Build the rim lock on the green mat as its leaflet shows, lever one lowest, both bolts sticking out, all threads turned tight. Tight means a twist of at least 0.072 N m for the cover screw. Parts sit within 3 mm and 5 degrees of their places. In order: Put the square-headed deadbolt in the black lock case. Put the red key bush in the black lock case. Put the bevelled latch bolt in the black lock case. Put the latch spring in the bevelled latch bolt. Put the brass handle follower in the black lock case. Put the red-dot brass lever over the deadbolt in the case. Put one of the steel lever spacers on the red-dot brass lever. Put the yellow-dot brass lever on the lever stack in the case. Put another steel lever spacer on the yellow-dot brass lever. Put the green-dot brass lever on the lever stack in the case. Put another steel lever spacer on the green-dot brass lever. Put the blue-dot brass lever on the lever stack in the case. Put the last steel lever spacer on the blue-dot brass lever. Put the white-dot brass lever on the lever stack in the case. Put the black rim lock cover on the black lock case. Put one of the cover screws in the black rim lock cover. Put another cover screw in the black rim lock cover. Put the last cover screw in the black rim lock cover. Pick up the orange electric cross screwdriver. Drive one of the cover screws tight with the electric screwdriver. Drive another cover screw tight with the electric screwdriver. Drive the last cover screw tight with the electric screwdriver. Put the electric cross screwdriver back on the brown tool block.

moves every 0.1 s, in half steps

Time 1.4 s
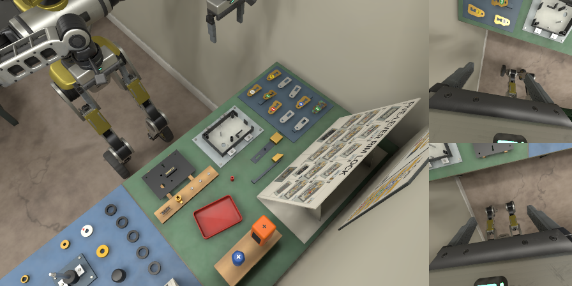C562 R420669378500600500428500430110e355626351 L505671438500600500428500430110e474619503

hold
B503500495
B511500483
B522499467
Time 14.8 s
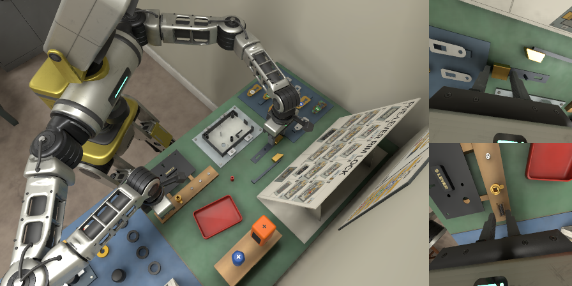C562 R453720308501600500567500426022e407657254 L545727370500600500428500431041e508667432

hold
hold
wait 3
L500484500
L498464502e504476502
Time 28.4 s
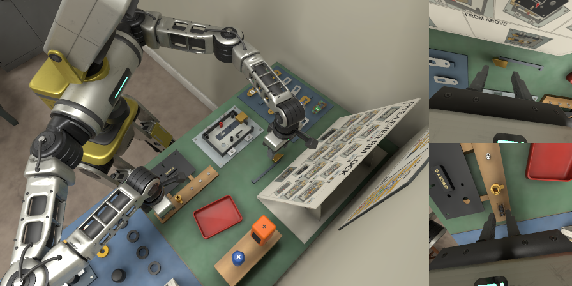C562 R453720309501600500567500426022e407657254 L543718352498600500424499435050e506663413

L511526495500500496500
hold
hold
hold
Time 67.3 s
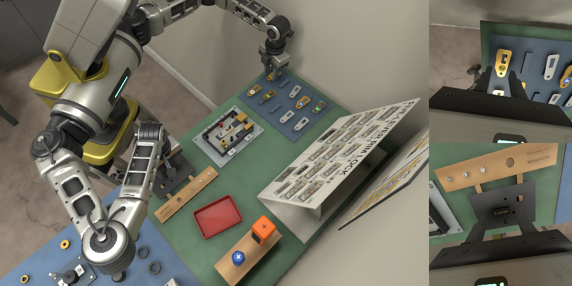C562 R456719340500600500426500433061e445650270 L546725436500600500555500417037e490664483

L498524498
L498516500
hold
hold
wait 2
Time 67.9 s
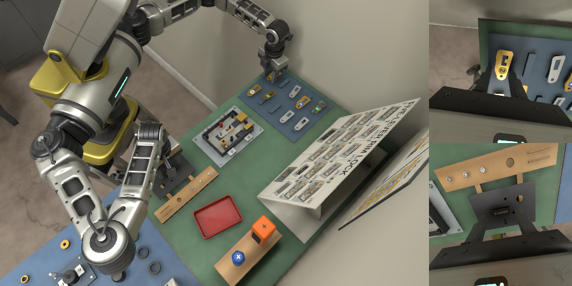C562 R456719340500600500426500433061e445650270 L545727436500600500555500417037e490665482

L500500500500500500485
hold
hold
hold
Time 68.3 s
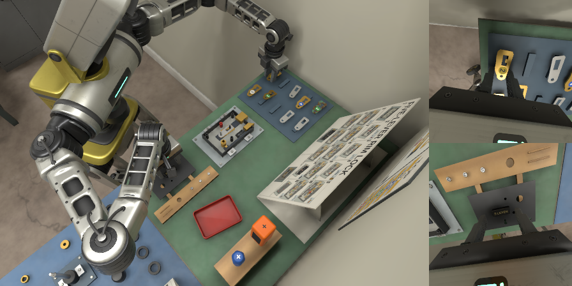C562 R456719340500600500426500433061e445650270 L545727436500600500555500417026e490665482

L500500500500500500495
hold
hold
L500482500
L498462496
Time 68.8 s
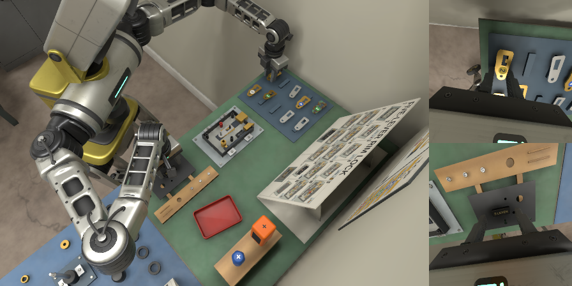C562 R456719340500600500426500433061e445650270 L545726436500600500555500417026e490665483

L481450474
L459450451502498502500
L442466427e512488487
L428488409500496500500e519494476
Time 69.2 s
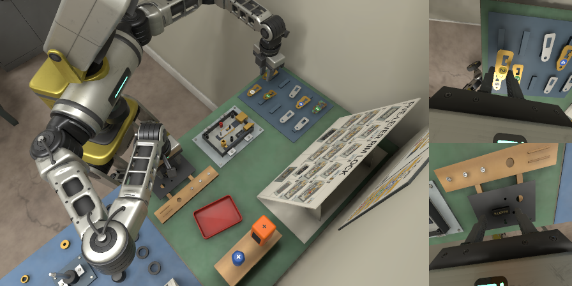C562 R456719340500600500426500433061e445650270 L538716426500600500556500417026e491662481

L422498403500494500500e524500468
L420498402500494502500e529498461
L420498402500496502500
L420498402500496502500
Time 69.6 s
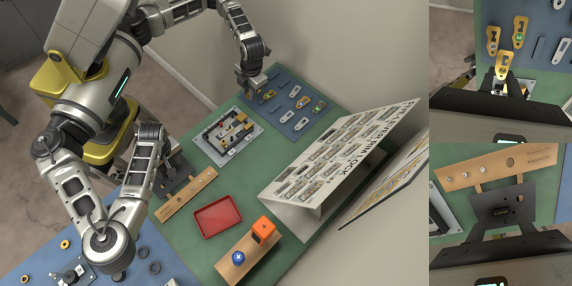C562 R456719340500600500426500433061e445650270 L521716405500600501559501420026e498662473

L420498402500496502500
L422498403500494500500
L424502405
L431506414500496502500e524506412
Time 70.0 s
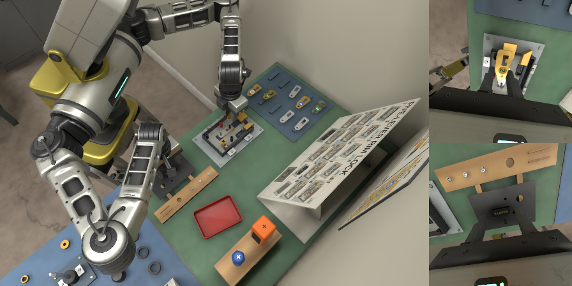C562 R456719340500600500426500433061e445650270 L505716384500600501562501422026e506663455

L454518444e513506439
L479528473498498500500
L493522491
hold
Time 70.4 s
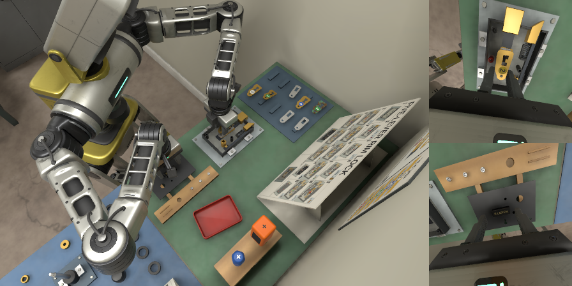C562 R456719340500600500426500433061e445650270 L498720375499600501563501423026e507665447

hold
hold
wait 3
L502502500
L502504500500498500500
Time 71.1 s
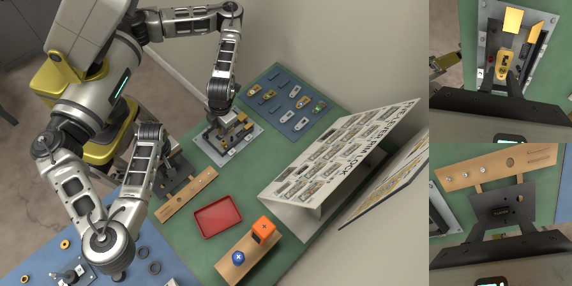C562 R456719340500600500426500433061e445650270 L498721375499600501563501423026e507665447

L502506500
L500508500
L500508500
L502510500
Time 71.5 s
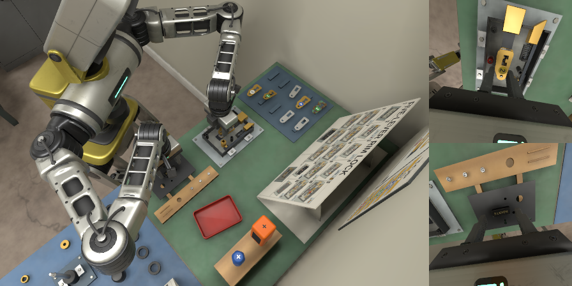C562 R456719340500600500426500433061e445650270 L498722375499600500564501423026e507666447

L502512500
L502510502
L502510502
L502510500
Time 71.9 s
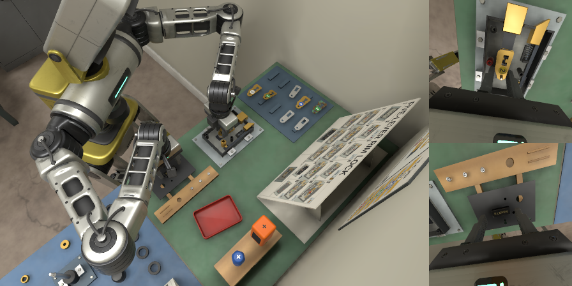C562 R456719340500600500426500433061e445650270 L498724375499600500564501423026e507667447

L502512500
L502510500
L502508500
hold
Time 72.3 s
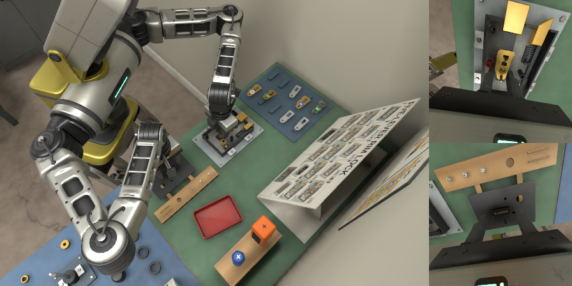C562 R456719340500600500426500433061e445650270 L498726375499600500564501423026e507668447

hold
hold
L502500500500500500510
L502500500500500500506
hold
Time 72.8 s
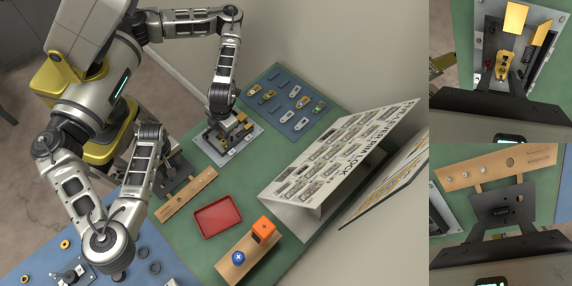C562 R456719340500600500426500433061e445650270 L499726375499600500564501423032e507668447

hold
L498492500
L500478500
L502458502
